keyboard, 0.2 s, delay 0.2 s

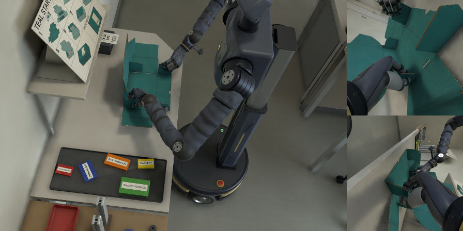R 104 1468 1273, -74 67 3, -4 0 -100, 17, tips 15 30 124, 21 63 125, 4 62 126, -12 63 121, -28 65 109. L -50 1494 1036, -48 88 4, -7 0 -100, 0, tips 17 -40 123, 22 -51 125, 6 -51 123, -12 -50 121, -27 -49 109. Base. Camera 1531, 8 83 55, 99 -10 0

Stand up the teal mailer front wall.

R> x14 thumb 0 2 0 index 0 -2 0 middle 0 -3 0 ring 0 -1 0 little 0 -2 0
